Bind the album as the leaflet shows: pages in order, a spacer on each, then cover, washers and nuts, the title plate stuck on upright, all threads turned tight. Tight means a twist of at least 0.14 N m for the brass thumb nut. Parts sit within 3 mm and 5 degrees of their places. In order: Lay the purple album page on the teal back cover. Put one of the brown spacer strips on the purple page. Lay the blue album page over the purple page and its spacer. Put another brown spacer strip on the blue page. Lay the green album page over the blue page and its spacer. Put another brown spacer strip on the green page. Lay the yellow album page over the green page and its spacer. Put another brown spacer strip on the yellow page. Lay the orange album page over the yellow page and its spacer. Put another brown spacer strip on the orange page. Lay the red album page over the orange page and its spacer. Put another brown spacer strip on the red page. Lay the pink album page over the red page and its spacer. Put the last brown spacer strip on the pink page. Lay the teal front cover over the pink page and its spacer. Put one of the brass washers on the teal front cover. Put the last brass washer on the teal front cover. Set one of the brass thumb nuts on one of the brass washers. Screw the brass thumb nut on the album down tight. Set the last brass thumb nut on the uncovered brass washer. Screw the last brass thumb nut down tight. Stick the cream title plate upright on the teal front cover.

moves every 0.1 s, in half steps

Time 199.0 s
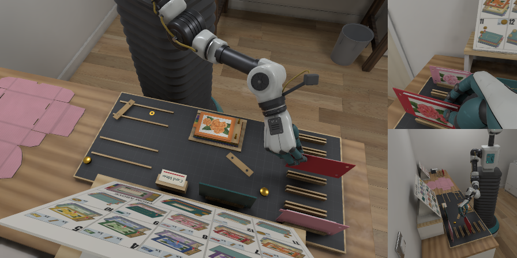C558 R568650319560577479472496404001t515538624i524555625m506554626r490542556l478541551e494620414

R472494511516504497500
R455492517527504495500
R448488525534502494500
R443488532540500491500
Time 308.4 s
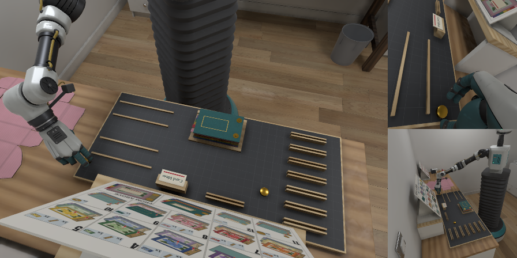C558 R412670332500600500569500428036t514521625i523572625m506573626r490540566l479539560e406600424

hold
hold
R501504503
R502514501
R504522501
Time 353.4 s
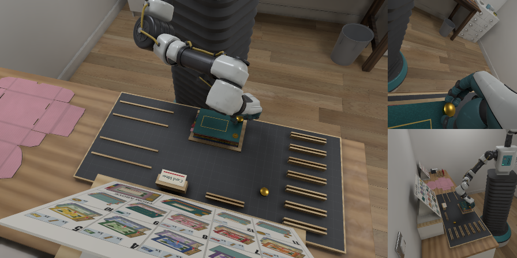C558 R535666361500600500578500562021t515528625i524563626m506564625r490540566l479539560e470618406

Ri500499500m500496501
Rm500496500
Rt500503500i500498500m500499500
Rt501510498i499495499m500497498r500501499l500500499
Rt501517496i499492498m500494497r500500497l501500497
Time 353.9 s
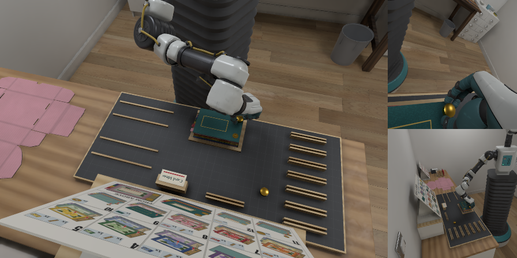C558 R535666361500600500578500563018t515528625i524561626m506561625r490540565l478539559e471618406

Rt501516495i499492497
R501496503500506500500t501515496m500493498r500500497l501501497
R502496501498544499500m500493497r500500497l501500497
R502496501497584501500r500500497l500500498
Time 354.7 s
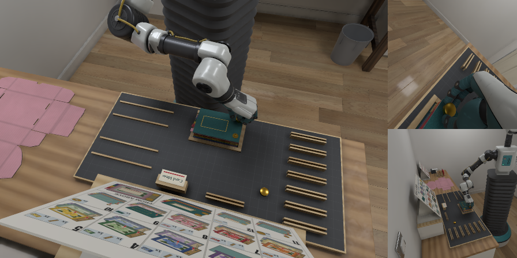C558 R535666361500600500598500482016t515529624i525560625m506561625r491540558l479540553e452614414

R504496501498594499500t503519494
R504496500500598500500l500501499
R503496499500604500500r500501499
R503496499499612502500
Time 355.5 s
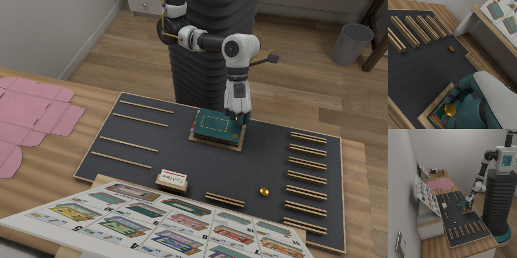C558 R535666360501600500492500400015t515529624i525559625m506560625r490543556l478542551e482640442

R500498500501624503500
R502496501500606504500t501511497i498495498m500496498
R501496503500564504500t500501500i500499500m500499500
R501498503501504503500t500499500i500502500m500502500
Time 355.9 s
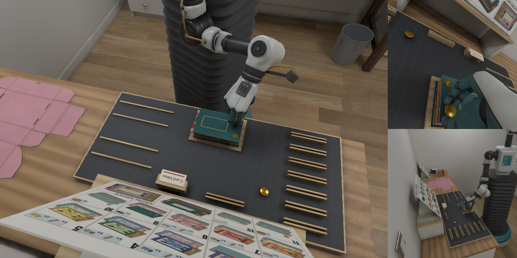C558 R535666360500600499438500421018t514527625i525559626m506561625r490543556l478542550e502640441

R501500503502440501500t501497500i501504500m500504500
R501500503502394501500t501494500i501512500m500509500r500499502l500499501
R501498503500376500500t501494499i500510500m500509500r500498504l500499503
R503498503500372500500t500497499i499506500m500506500r500499503l500499503
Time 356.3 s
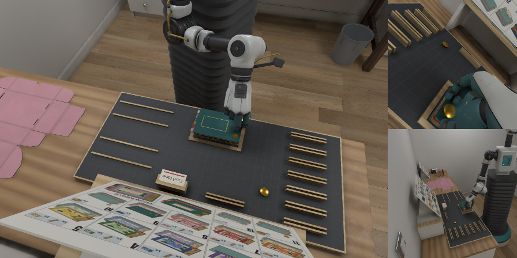C558 R535667360500600500489500401032t515521625i525569625m506569625r490542558l478541552e487640443

R505498504500374500500t500501500m501502500r500499506l501498506
R504498506500376500500i499500500l501499504
R504496506501382498500t500502500r500500504l500500503
R502496505501388498500r500500502l500500502
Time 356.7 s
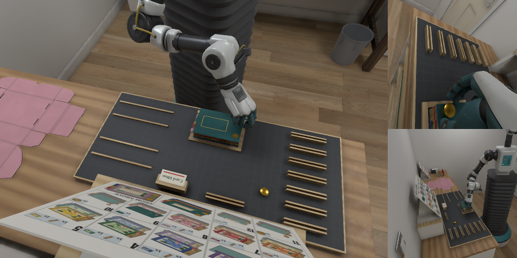C558 R535666361499600499565500424033t515522624i524570625m507571625r490541564l478540557e460629431

R502498505503396499500r500500502
R500498504503400499500
R501498503503402499500r500499501l501500501
R500498500501402498500
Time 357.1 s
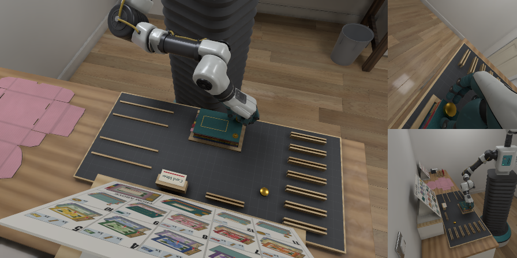C558 R535667361499600499599501489032t516523624i524570625m507571625r490540566l479540559e451615416

R502496501501404498500t499504500i500495500m500495500
R501496503503398499500
R501496503503392499500i500495500m500495500
R503496503503416499500t500503500i500499500m500495500
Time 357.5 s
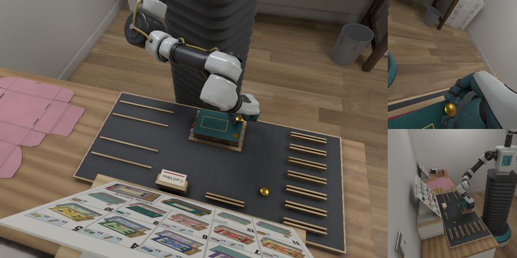C558 R535667361500600499585500553024t515527624i524566626m507565625r490540566l479540559e464617408

R503496503502454501500t500503500m500495500
R500496504t500499500i500501500m500495500l500499500
Rm500495500
Rt500505499i500497499m500498499
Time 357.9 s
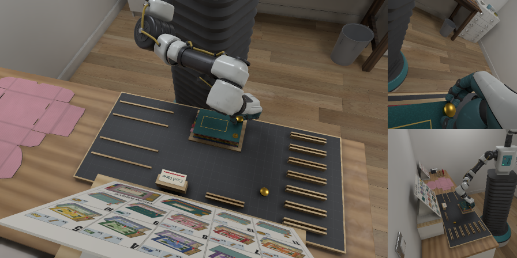C558 R535666361500600500578500563023t516526624i524567626m507561626r490540566l479539559e471619407

Rt500512497i499493498m499496497r500501498l500501498
Rt500511498i499494499r500500497l501500497
R501498503t500508498i500498499r500500497l501500497
R500498504t500508498i500498500m500495498r500500497l501500498
Rt500510498m500494498r500500497l500500498
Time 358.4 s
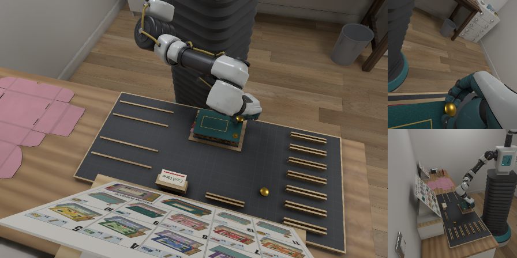C558 R535667361500600500578500563018t516529624i524562624m506561625r490540562l479539556e471619407

Rt500511497i499496499m500493498r500500497l500500498
Ri499497499r500500497l500500498
Rt500513497i499496499m500492497r500501497l500501498
R501498503500512500500t501517495i499494498m500490496l500501498
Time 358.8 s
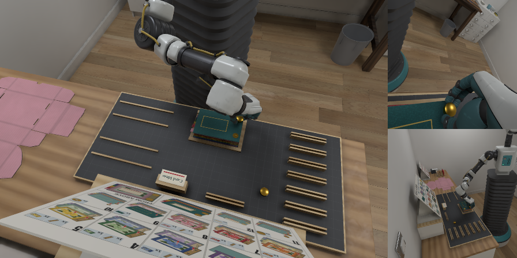C558 R535667361500600500578500563017t516529624i523561625m506561625r491540559l479539554e471619407

R501498503500544500500t501519494i499493498
R500498500500576500500t501521493i499492497m499489495r499501499l500501499
R500498500498594499500t502524491i499491497m499487494r499501499l500501499
R502498501498598499500t503526490i499490496m499486493
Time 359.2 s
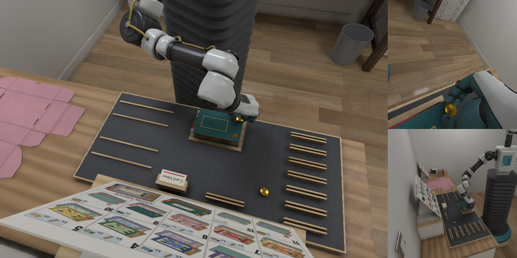C558 R535667361499600500596501526016t515530624i523560624m506561625r490541557l478541552e459615410

R502498501498598499500t503526490r500501499l500501499
R503498499501598498500
R503498499499598497500r500501499
R503498499498596499500r500501499
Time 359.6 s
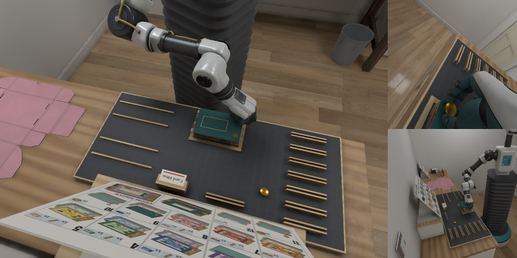C558 R535667361500600501593500463015t515530624i524560624m506561625r490542556l478542551e451617419

R503502499497598501500
R501504498499598502500
R501504498499598502500
R501504498499592502500
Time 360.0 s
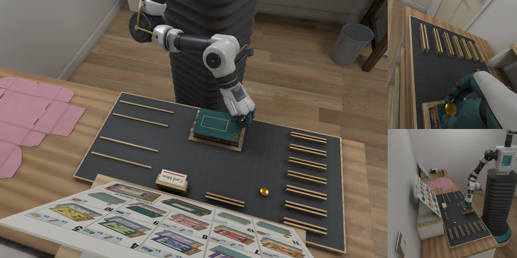C558 R535667361501600500552500415015t515530624i524560624m506561625r490543556l478542551e464632434

R501502498499576502500
R499502497499558502500
R499502497499546502500
R499502497499544502500
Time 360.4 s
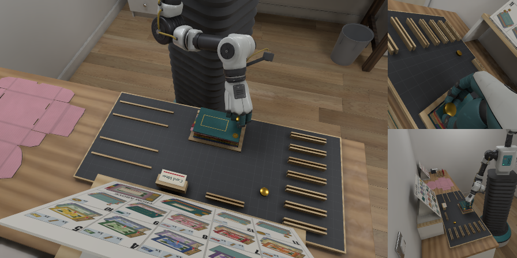C558 R535667361501600500512500401015t515530624i524560624m506561625r490543556l478542551e479639442

R499502497501544503500
R498502499501546503500
R498502499499544502500
R498502499499544502500
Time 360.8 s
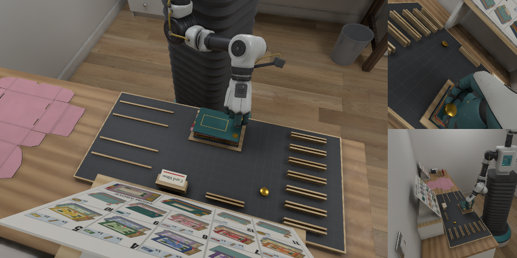C558 R535667361501600500487500401015t513530624i524559624m506561625r490543556l478542551e489641444

R498502499499544502500t507527490i498492497m499486494
R497502501501544503500
R497502501502544501500
R497502501502546501500t510528490m500486495
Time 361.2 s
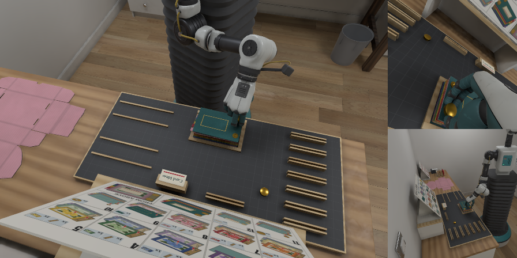C558 R535667361500600500456500410015t510530623i524558623m505560624r490543556l478542551e497641443

R497502501500546500500
R497502501501542503500
R497502501502528501500t514528489m499487495
Rt510519494i498495498m499492497
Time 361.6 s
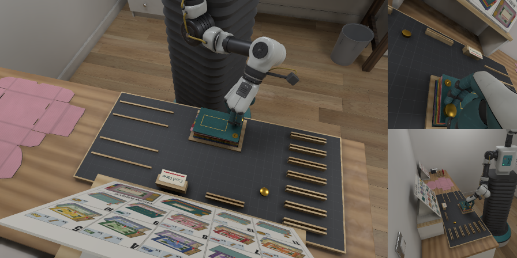C558 R535667360500600500435500424015t508529623i524558623m507560624r490543556l478542551e504640441

Rt503505499i500499499m500498499
R499500502t501499500i500501500m500502500
R499498502500500500500t501497500i500503500m500505500
R501496503t502494500i500507501m500509501r500500501l500500501
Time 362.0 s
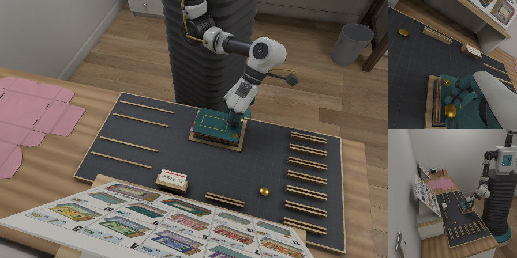C558 R535667360500600500434500425019t508527623i524560623m506561624r490543556l478542551e503640441

R501494503t505495500i500511501m500511501r500499504l500498504
R501492503t506497501m500510502r500497505l500499503
R501494503t504500501i500504501m500506501r500498506l500499504
Rt502501501m500500501r500500504l500500503
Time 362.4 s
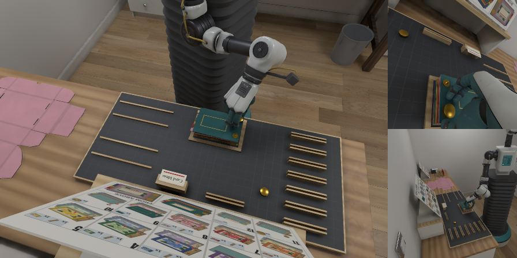C558 R535666360500600500434500425035t513522624i524570625m507573625r490540561l478541554e504640441

Rt501501500m500498500r500500504l500500503
Rm500497500r500500502
Rr500500502l501500501
Rt501500500r500500502l501498502
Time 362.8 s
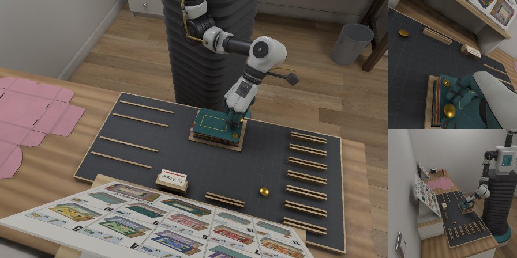C558 R535666360500600500434500425032t514523624i524570625m507570626r490540565l478540558e504640441

R501498503500486500500
R502500501500448500500l500499501
R502500501500410500500l500500501
R501500503500388500500m500501500
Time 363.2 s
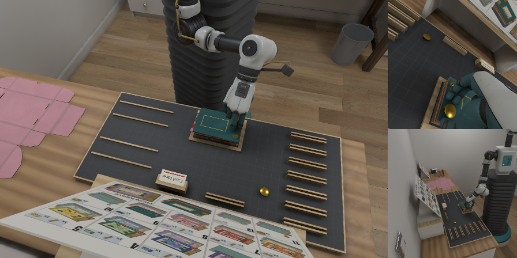C558 R535667360500600500468500405032t515523624i524570625m506569625r490540566l478539559e496641443

R501500503500384500500
R503500503500384500500m500502500
R505498504500396500500t500505500i500496500m500496500
R505498504501434498500
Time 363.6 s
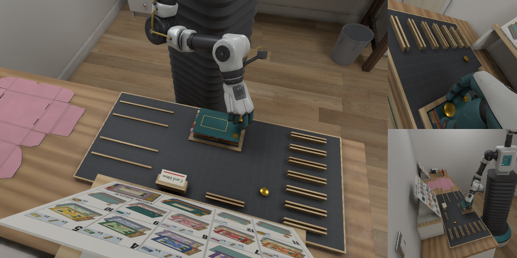C558 R535667361499600500532500405030t516524624i524569625m506569625r490540566l478539560e472637439

Ri500495500
Rt499504500i500495500m500496500
Rt499505500i500495500m500496500
Ri500495500m500496500
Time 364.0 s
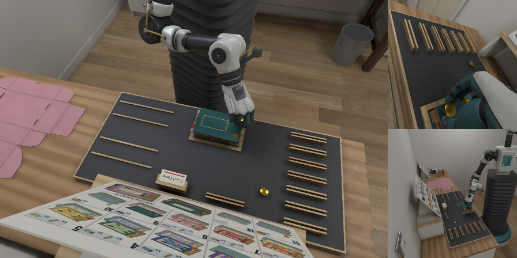C558 R535666361500600500543500410020t515527625i524562625m506563625r490540566l478539560e468635437

Rt500501500i500495500m500500501
R500500500t500504499i500499500m500499500
Rt501515496i499495498m500494497r500500498l501500498
Rt502525492i498490496m499489495r500500497
R502500501500504500500t503530489i497487495m499487494r500500497l501500497
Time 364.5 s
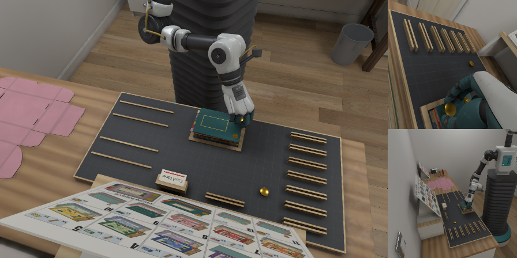C558 R535667361500600500543500410017t515529624i524560625m506562625r490540565l479539558e467635437

R502502501500518500500r500500497l501500497
R501504498498532499500i497486495m500487494r500500497
R501504498497540501500r500500497l500500498
R501504498499542502500i498487495r500500497l500500498
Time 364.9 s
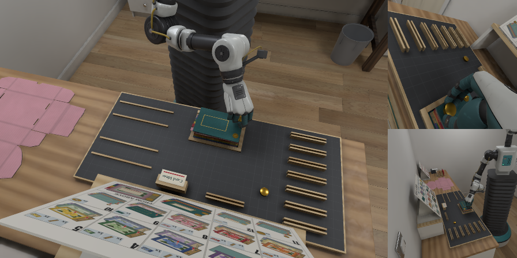C558 R535667361501600500531500405015t513530624i524560625m506562625r490540562l479539555e473637440

R499504497499542502500
R499504497499542502500t508528489r500501497l500501498
R498504499499542502500
R498504499499542502500t512528489l500501498
